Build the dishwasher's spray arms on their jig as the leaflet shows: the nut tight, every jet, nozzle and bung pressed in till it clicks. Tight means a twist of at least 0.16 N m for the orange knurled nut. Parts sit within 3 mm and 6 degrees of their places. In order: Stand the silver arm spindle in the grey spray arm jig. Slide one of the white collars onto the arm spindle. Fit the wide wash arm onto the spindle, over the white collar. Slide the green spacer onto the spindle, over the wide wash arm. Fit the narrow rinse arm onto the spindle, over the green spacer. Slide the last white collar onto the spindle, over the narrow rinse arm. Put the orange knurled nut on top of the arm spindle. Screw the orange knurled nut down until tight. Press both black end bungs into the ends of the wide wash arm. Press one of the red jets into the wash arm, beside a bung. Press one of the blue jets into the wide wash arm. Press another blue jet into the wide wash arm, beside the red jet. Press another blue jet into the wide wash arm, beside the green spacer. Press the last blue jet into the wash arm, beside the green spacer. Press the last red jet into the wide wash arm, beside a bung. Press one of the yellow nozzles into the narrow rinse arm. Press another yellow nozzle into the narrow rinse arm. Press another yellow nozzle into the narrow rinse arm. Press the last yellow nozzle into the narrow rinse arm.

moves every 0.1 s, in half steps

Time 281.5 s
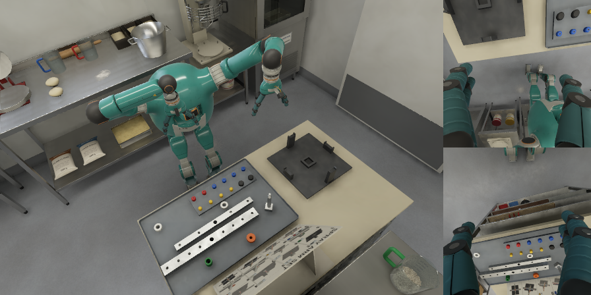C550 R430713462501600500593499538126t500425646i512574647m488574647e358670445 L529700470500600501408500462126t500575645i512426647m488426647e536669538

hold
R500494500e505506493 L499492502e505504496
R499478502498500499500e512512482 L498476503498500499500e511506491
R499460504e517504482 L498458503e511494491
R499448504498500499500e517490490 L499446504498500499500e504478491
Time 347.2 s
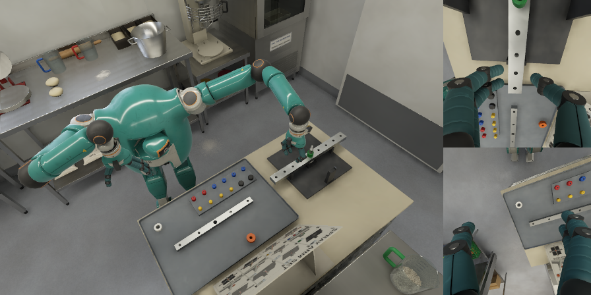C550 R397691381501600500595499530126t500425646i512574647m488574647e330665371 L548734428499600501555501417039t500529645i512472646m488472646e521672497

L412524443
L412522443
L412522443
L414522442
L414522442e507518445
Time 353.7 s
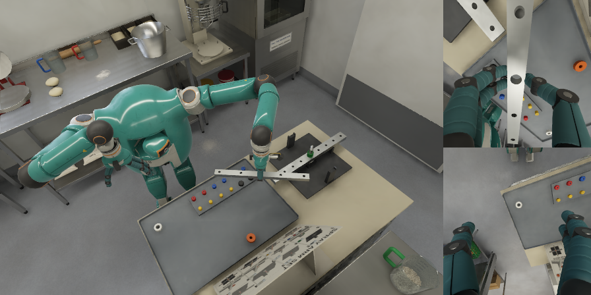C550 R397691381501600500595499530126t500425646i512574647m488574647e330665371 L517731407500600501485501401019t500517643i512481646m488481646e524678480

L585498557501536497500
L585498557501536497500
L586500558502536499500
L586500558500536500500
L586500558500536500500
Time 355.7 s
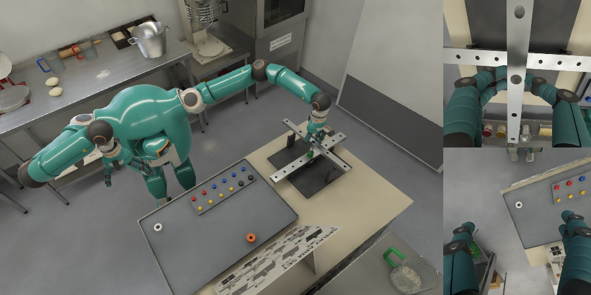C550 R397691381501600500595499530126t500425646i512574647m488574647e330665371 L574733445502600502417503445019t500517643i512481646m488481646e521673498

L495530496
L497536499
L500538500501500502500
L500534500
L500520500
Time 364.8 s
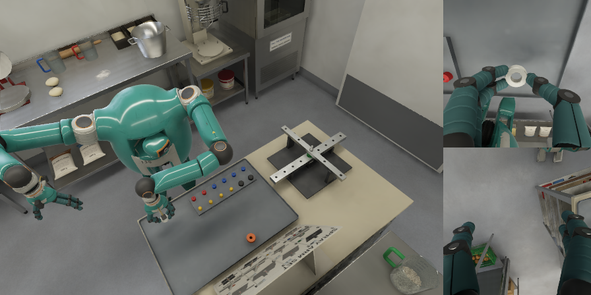C550 R323718364500600500595500530126t500425646i512574647m488574647e264669410 L415754374501600500417501444024t500521645i512480646m488480646e477699409

L594482542t500491497
L594484542i500507498m500507498
L596486543t500492497i500506498m500506498
L596486543
L594484542
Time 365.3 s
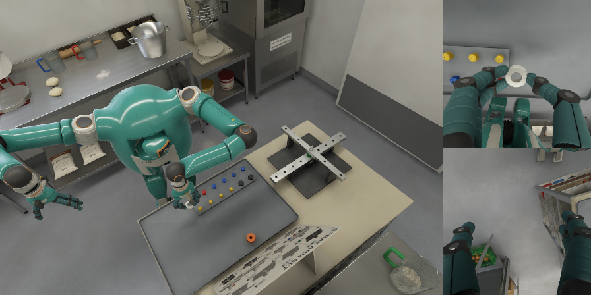C550 R323718364500600500595500530126t500425646i512574647m488574647e264669410 L441750386501600500417501444024t500521645i512480646m488480646e501696424

L594484542
L596484543i500507498m500507498
L596486543
L594486542t500491497
L594484542
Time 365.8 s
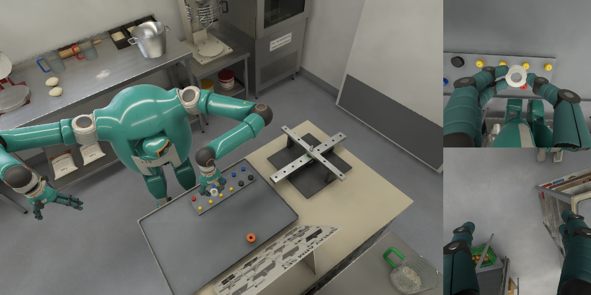C550 R323718364500600500595500530126t500425646i512574647m488574647e264669410 L468745398501600500417501445024t500521645i512480646m488480646e518691448

L594484542e536466595
L596484541e527464596
L596484541e518468594
L597484542e510466592
L596486543
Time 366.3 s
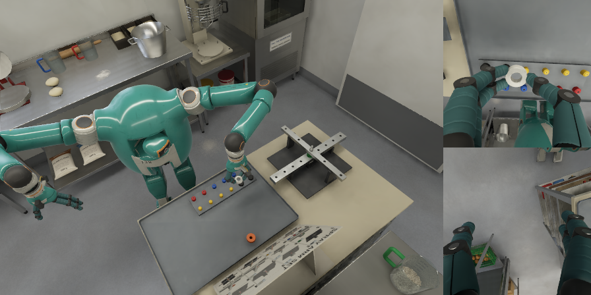C550 R323718364500600500595500530126t500425646i512574647m488574647e264669410 L494741410501600501417501445024t500521645i512480646m488480646e524682474

L594484542
L594484542
L597486542
L597484542499500498500
L596484543
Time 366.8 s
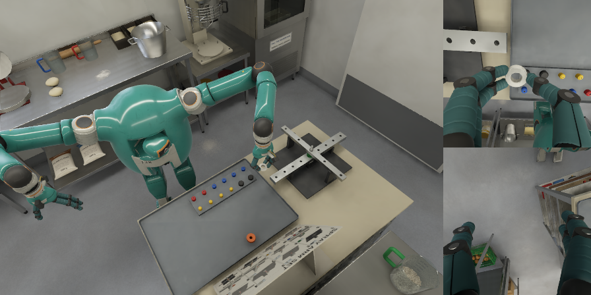C550 R323718364500600500595500530126t500425646i512574647m488574647e264669410 L520737421501600500417501445024t500521645i512480646m488480646e522673494

L596486543
L594486542
L596484543
L597484542501500497500
L596486543
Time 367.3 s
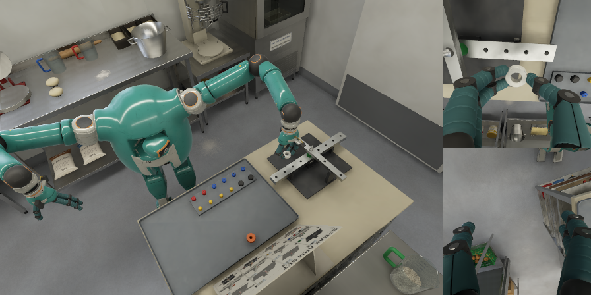C550 R323718364500600500595500530126t500425646i512574647m488574647e264669410 L547732433501600500417501445024t500521645i512480646m488480646e519669502

L596486543
L596488543
L594492542
L583500537
L560510527
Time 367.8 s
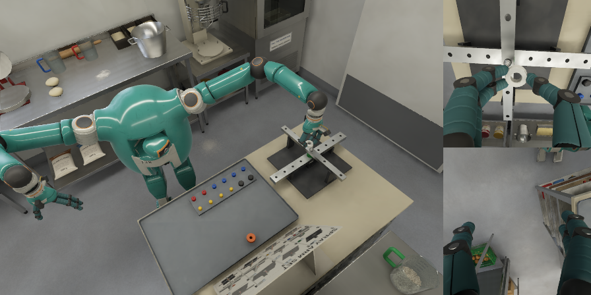C550 R323718364500600500595500530126t500425646i512574647m488574647e264669410 L571731444501600500417501445024t500521645i512480646m488480646e520671500

L534512515
hold
L501500502
hold
L500500500
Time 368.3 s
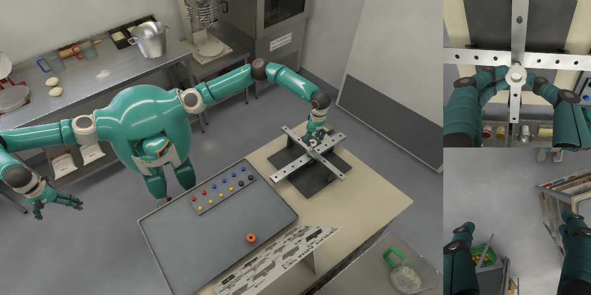C550 R323718364500600500595500530126t500425646i512574647m488574647e264669410 L574732446501600500417501445024t500521645i512480646m488480646e521672499

L499506498502500499500
L499516498
L500526500503500501500
L502534499
L502536499
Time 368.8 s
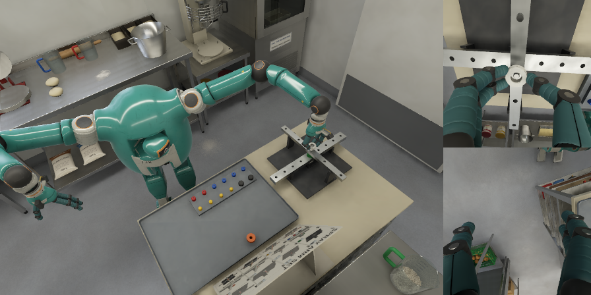C550 R323718364500600500595500530126t500425646i512574647m488574647e264669410 L574738445501600502417502445024t500521645i512480646m488480646e522673498

L500536500
L498528501
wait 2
Lt500494498i500505498m500506498
Lt500498500i500502500m500502500
Lt500501500i500499500m500499500
L500494500t500502500i500498500m500498500
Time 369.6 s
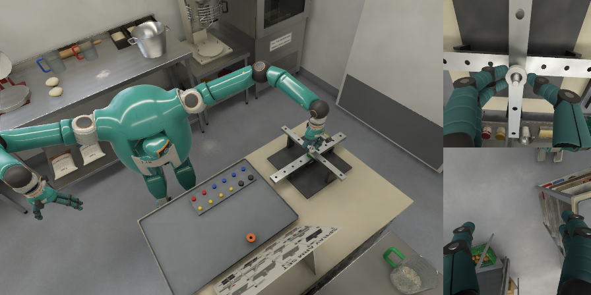C550 R323718364500600500595500530126t500425646i512574647m488574647e264669410 L574742445501600502417502445027t500522645i512478646m488479646e522674498

L499470498t500503500i500497500m500497500
L496444493500496500500t500504500i500496500m500496500
L478442471500478500500t500508500i500491500m500491500
L456458445500458500500
L442484425500446500500t500506500
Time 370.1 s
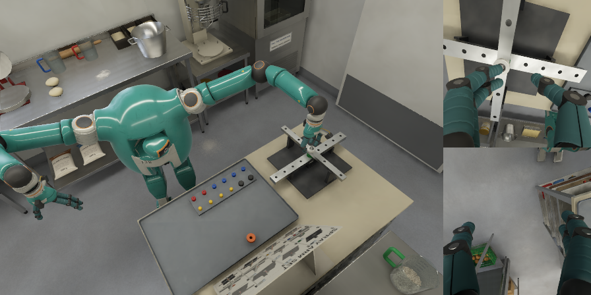C550 R323718364500600500595500530126t500425646i512574647m488574647e264669410 L567731437502600502431503428043t500531645i512470646m488470646e522673496

L438506418498442501500
L436520419498440501500e508514463
L436524419498438501500e506512455
L436524419498438501500e506516452
L436528419498438501500e506524448
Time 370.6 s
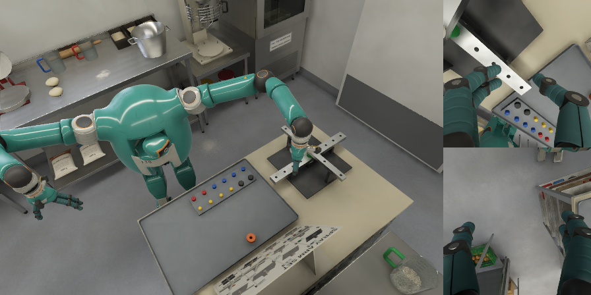C550 R323718364500600500595500530126t500425646i512574647m488574647e264669410 L549736415501600502481502402047t500533645i512468646m488469646e524678485

L436526419498438501500
L436528419500438500500
L436528419500440500500
L436526419498440501500
L437526421498438501500
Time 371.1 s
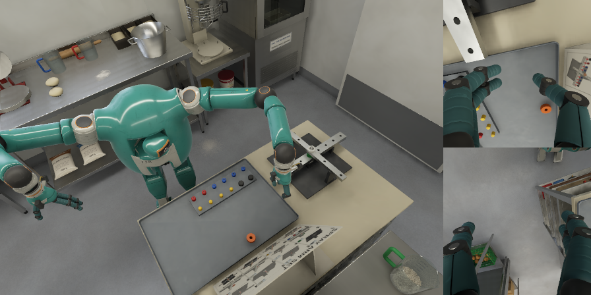C550 R323718364500600500595500530126t500425646i512574647m488574647e264669410 L532744392500600501538501407047t500533645i512468646m488469646e524685468

L437526421499438503500
L436526419501440502500
L436526419500440500500
L437526421500438500500
L437526421498438501500
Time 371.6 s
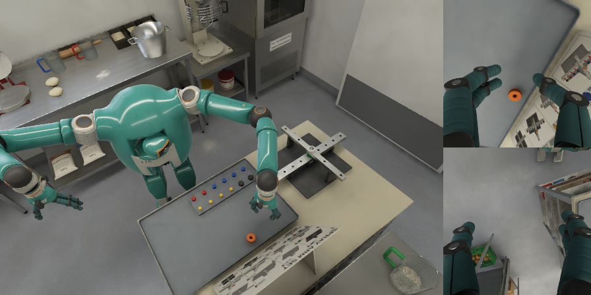C550 R323718364500600500595500530126t500425646i512574647m488574647e264669410 L515751370498600501582502443047t500533645i512468646m488469646e517692446

L437526421500440500500
L439526425500444500500
L455528443500456500500
L472528465500472500500
L488518484
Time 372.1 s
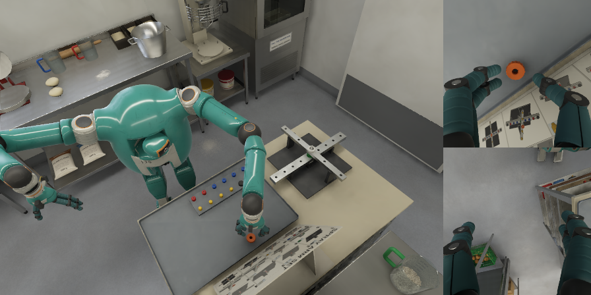C550 R323718364500600500595500530126t500425646i512574647m488574647e264669410 L502758355498600502598502480047t500533645i512468646m488469646e505697429

hold
L501500502497500499500
hold
L500502500500500500500
L500500500
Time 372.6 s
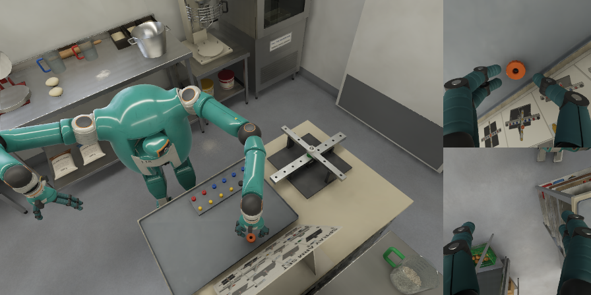C550 R323718364500600500595500530126t500425646i512574647m488574647e264669410 L502759355498600501598502480047t500533645i512468646m488469646e505698429

L500502500
L499514498
L497530495
L497534495
L499528498
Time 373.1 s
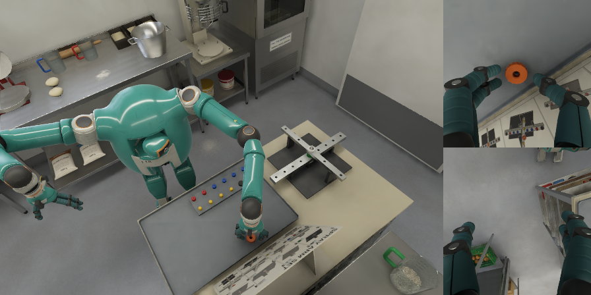C550 R323718364500600500596500530126t500425646i512574647m488574647e264669410 L502765354498600501598502480047t500533645i512468646m488469646e504700428

L501522502
L500518500
L500510500
L500504500
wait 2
Lt500492500i500508500m500508500
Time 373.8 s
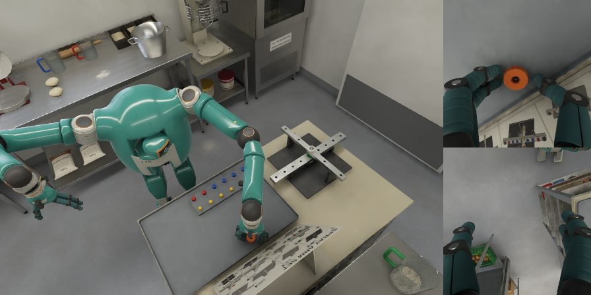C550 R323718364500600500595500530126t500425646i512574647m488574647e264669410 L502768354498600501598502480047t500533645i512468646m488469646e504702428

Lt500497500i500502500m500502500
Lt500487497i500510498m500510498
Lt500496500i500504500m500505500
Lt500497501
Lt500502501i500498501m500499501
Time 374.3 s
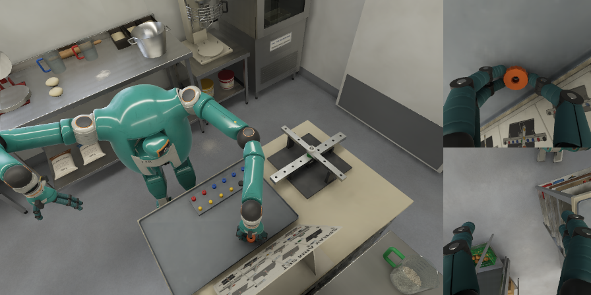C550 R323718364500600500595500530126t500425646i512574647m488574647e264669410 L502768354498600501598502480031t500524645i512476646m488476646e504702428

Lt500489496i500508498m500508498
Lt500477490i500517494m500517494
Lt500474488i500520493m500521492
Lt500478491i500518494m500520493
Lt500478491m500521493
hold
Lt500479492i500516495m500519494
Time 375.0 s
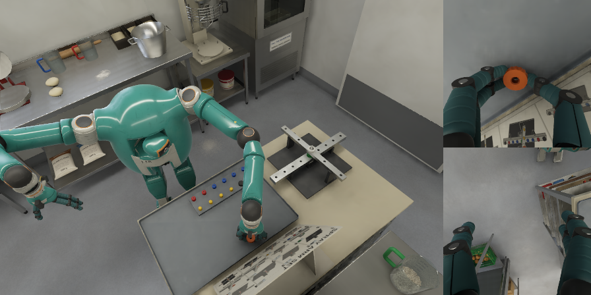C550 R323718364500600500595500530126t500425646i512574647m488574647e264669410 L502768354498600501598502480027t500521644i512478645m488477646e504702428

L500484500t500480492
L501454502500498500500i500515495m500518494
L515436517500492500500t500481493
L536438541500480500500
L552450560500470500500m500517494
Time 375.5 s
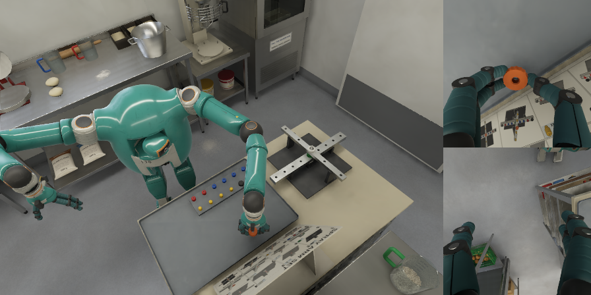C550 R323718364500600500595500530126t500425646i512574647m488574647e264669410 L506756359499600500599501487027t500522644i512478645m488477646e508696433

L558464570501466502500
L559476572501464502500t500482493i500514496m500517495
L561478571501464502500
L561476571501464502500
L562476573500464500500t500482494i500513496m500516495
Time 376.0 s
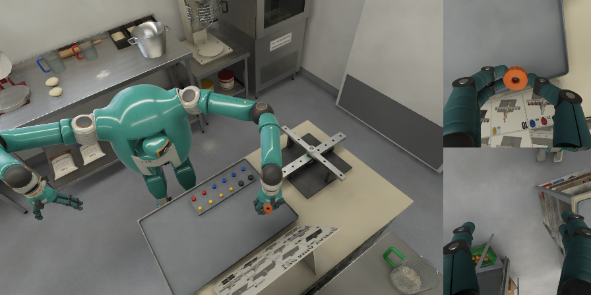C550 R323718364500600500595500530126t500425646i512574647m488574647e264669410 L522748378498600500598502521027t500522644i512478646m488477646e520691453

L560476574500464500500t500483494
L560476574501464502500
L562476573501464502500t500484494i500512496m500515495
L562476573502464499500
L561476571502464499500t500485495i500511497m500514496
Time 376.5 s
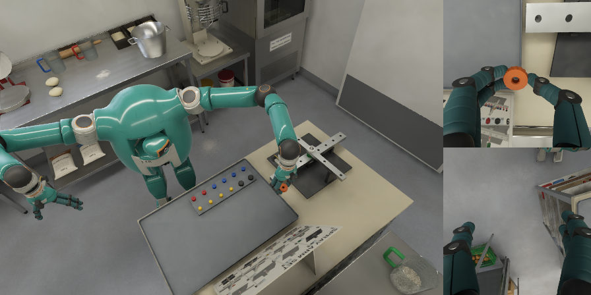C550 R323718364500600500595500530126t500425646i512574647m488574647e264669410 L539742398499600499585502553027t500522644i512478646m488477646e524684472

L561478571500464500500
L562478573500464500500
L562476573501464502500t500486495m500513496
L562476573501464502500i500510497
L559476572500464500500
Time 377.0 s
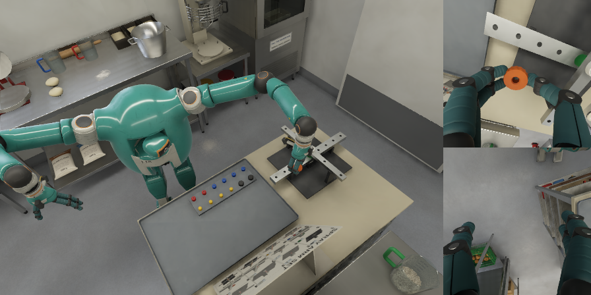C550 R323718364500600500595500530126t500425646i512574647m488574647e264669410 L555735418498600499561502579027t500522645i512478646m488477646e524678486

L560476574500464500500
L562478573500464500500
L561480571502464499500
L559482572502466499500
L551488563500470500500
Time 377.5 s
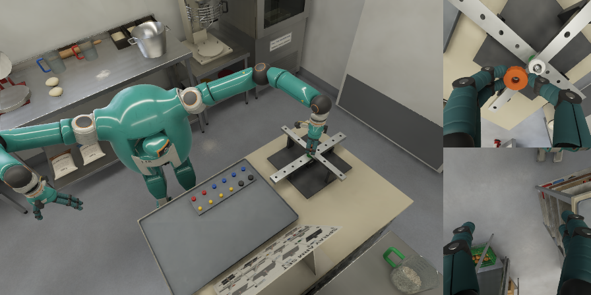C550 R323718364500600500595500530126t500425646i512574647m488574647e264669410 L572729438499600498531502595027t500522645i512478646m488477646e522674494

L539500546500478500500
L524506528500486500500
hold
L501502502
hold
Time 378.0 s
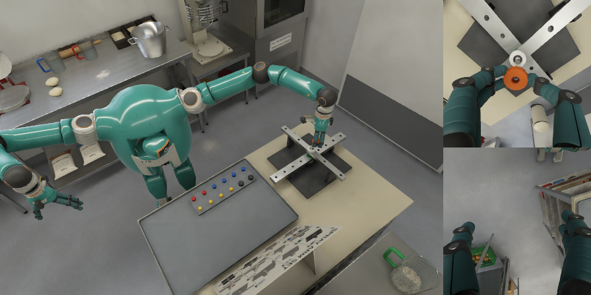C550 R323718364500600500596500530126t500425646i512574647m488574647e264669410 L577729445499600498520502598027t500522645i512478646m488477646e522674496

hold
L492510502
L484520505
L482522506498500501500
L484518505
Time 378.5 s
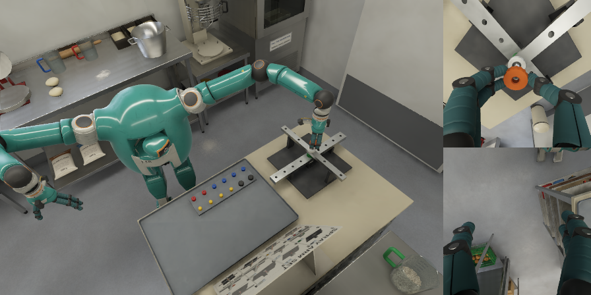C550 R323718364500600500595500530126t500425646i512574647m488574647e264669410 L575733446499600498520503598027t500522645i512478646m488477646e521673498

L491516501
L497516499
L500516500
L498516501
hold
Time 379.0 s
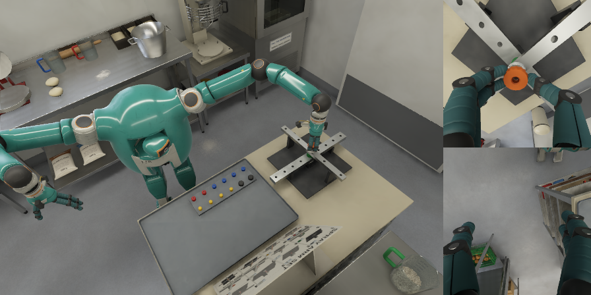C550 R323718364500600500595500530126t500425646i512574647m488574647e264669410 L574737446499600497520503598027t500522645i512478646m488477646e521673499

L500502500
hold
hold
L500502500500532500500
L500502500500568500500
L500502500500592500500
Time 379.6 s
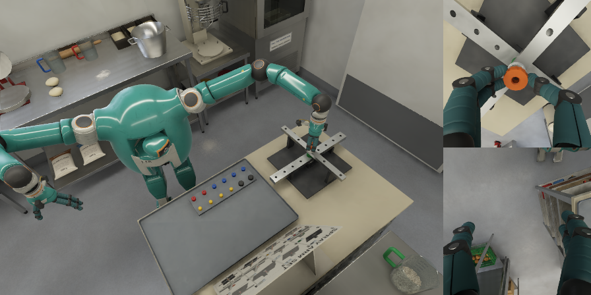C550 R323718364500600500595500530126t500425646i512574647m488574647e264669410 L574737446498600497543503590027t500522645i512478646m488477646e521673499

L501502502500604500500
L501502502502610499500
L502502499502612499500
L502502499502612499500
L502502499502612499500
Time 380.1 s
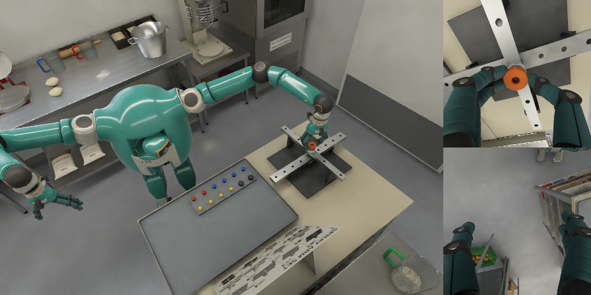C550 R323718364500600500595500530126t500425646i512574647m488574647e264669410 L574737446497600501599503511027t500522645i512478646m488477646e522675497

L502502499502612499500
L500502500502610499500
L500502500502610499500
L500502500500610500500
L500502500500610500500
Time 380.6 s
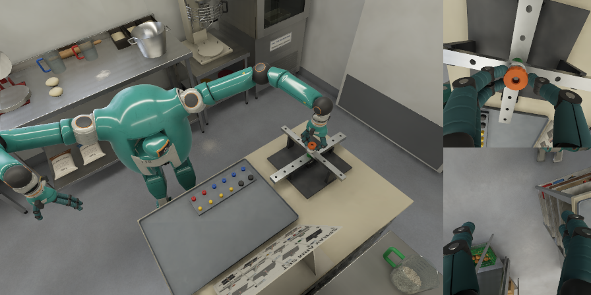C550 R323718364500600500595500530126t500425646i512574647m488574647e264669410 L574737445499600503559503419027t500522645i512478646m488477646e522675496

L500502500502610499500
L500502500502610499500
L500502500500610500500
L500502500499610498500
L500502500499610498500
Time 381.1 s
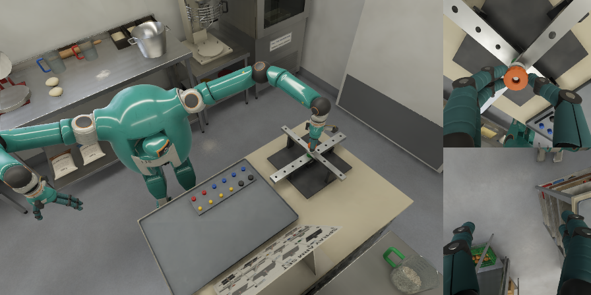C550 R323718364500600500595500530126t500425646i512574647m488574647e264669410 L574737445502600503460503408027t500522645i512478646m488477646e522674498

L500502500500610500500
L498502501500610500500
L498502501499610498500
L500502500499610498500
L500502500502610499500
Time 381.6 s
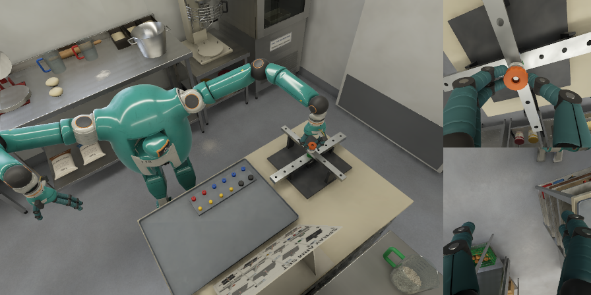C550 R323718364500600500595500530126t500425646i512574647m488574647e264669410 L574738445503600499401503488027t500522645i512478646m488477646e521672500

L500502500500608500500
L500502500500596500500
L500502500499580498500
L500502500499546498500
L500502500500516500500
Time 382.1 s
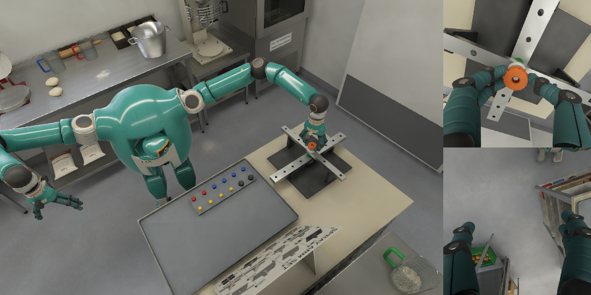C550 R323718364500600500595500530126t500425646i512574647m488574647e264669410 L573738445502600497421504561027t500522645i512478646m488477646e521672500

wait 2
Lt500490497i500508497m500510497
Lt500497499i500503499m500503499
Lt500501500i500499500m500499500
Lt500502500i500498500m500498500
Lt500503500i500497500m500497500
Lt500504500i500496500m500496500
Lm500497500
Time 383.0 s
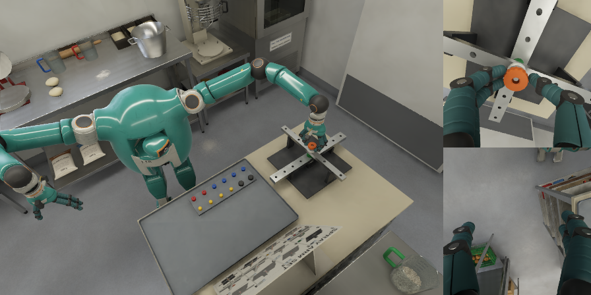C550 R323718364500600500595500530126t500425646i512574647m488574647e264669410 L573738445502600497422503562035t500526645i512475646m488473646e521672500

Lt500503500i500497500
L500500500500494500500
L500498500501466502500i500498500m500499500
L500496500503434501500t500501501
L502496499503408501500i500499501
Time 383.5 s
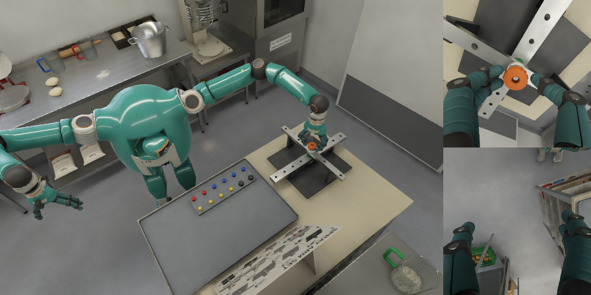C550 R323718364500600500595500530126t500425646i512574647m488574647e264669410 L573737445502600499408503540040t500529645i512472646m488471646e521672500

L502498499501392502500
L500498500498386501500
L500498500498384501500
L502500499500384500500
L502502499501384502500
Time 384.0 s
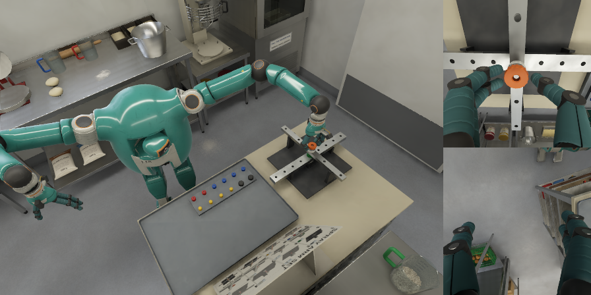C550 R323718364500600500595500530126t500425646i512574647m488574647e264669410 L574737445502600501421502439041t500530646i512471647m488471646e522674499

L501500497498384501500
L502500499500384500500
L501500502501386502500
L502500499498386501500
L502500499500384500500
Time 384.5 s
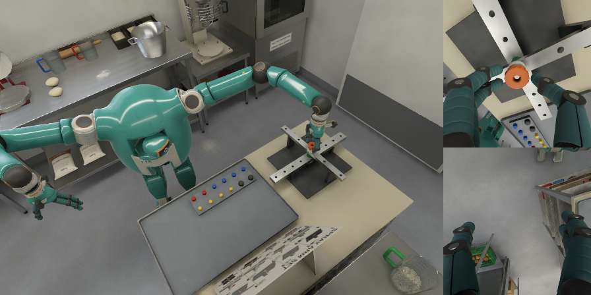C550 R323718364500600500595500530126t500425646i512574647m488574647e264669410 L574737445500600502517502402041t500530646i512471647m488471646e522675497

L501500502501384502500
L501500502500384500500
L501500502500384500500
L501500502498386501500
L500500500498384501500
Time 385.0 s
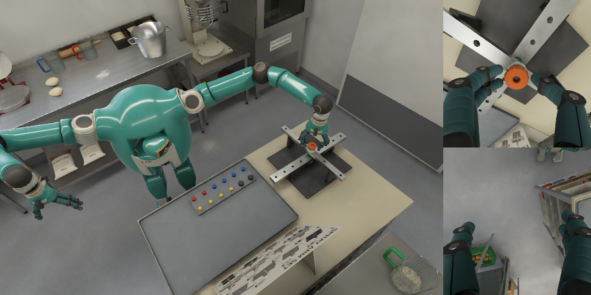C550 R323718364500600500595500530126t500425646i512574647m488574647e264669410 L574737445498600501596502471041t500530646i512471647m488471646e522675497

L501500502501384502500
L499500503501384502500
L498500501498384501500
L498500501498384501500
L499500503500386500500
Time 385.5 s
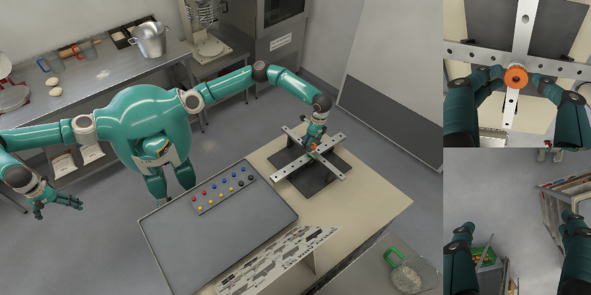C550 R323718364500600500595500530126t500425646i512574647m488574647e264669410 L574737446498600498570502572041t500530646i512471647m488471646e522674499

L500500500500386500500
L499500498499384503500
L497500499499386503500
L498500501500398500500
L500500500500418500500
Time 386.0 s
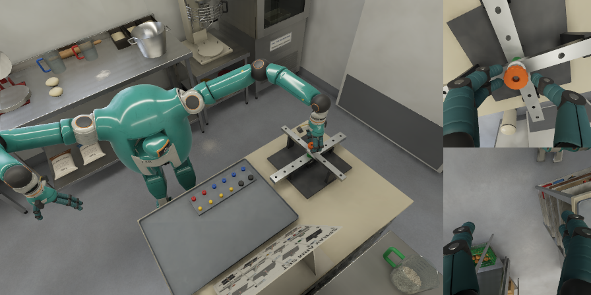C550 R323718364500600500595500530126t500425646i512574647m488574647e264669410 L574737446501600498473502596041t500530646i512471647m488471646e521673500

L500500500500452500500
hold
L500500500500498500500
hold
Lt500495500i500505500m500504501
Li500506500
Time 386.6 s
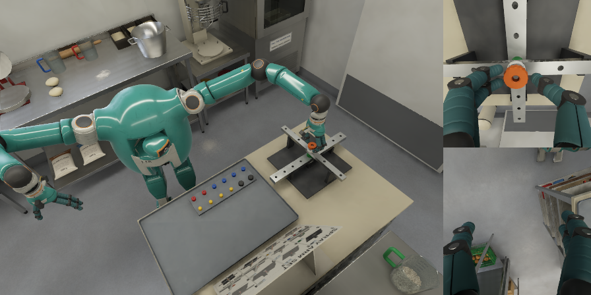C550 R323718364500600500595500530126t500425646i512574647m488574647e264669410 L574737446501600498453502588040t500529646i512472647m488471646e521673500

Lt500494500i500506500m500505500
Lt500499500i500501500m500501500
Lt500496499i500503499m500503499
Lt500493497i500506498m500505498
L500500500500506500500t500489496i500509497m500508497
L500500500500534500500m500507498
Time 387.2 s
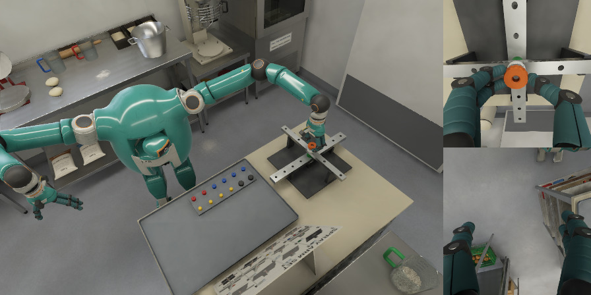C550 R323718364500600500595500530126t500425646i512574647m488574647e264669410 L574737446501600498454502589029t500523645i512476647m488477646e521673500

L501498502500566500500i500510497
L501498502500594500500m500507499
L503498501500610500500t500494499i500507499m500504500
L503498501499614498500
L502500499501616497500t500492498i500508498m500505499
